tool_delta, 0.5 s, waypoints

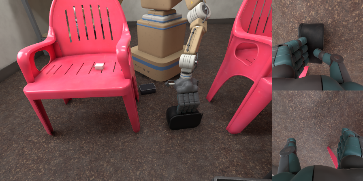R -443 420 1191, 0 100 0, 65 0 -76, 156, tips 0 -96 181, 43 93 184, 14 93 184, -14 93 184, -43 93 184. L 255 600 662, 1 99 -14, -11 14 98, 21, tips 0 -1 172, 43 -48 183, 14 -48 183, -14 -48 183, -43 -48 183. Camera 743, -3 59 81, 100 4 0

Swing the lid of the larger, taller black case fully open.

R499501500500500500500 L499503508500500500521t500508506i500485500m500485500r500485500l500485500
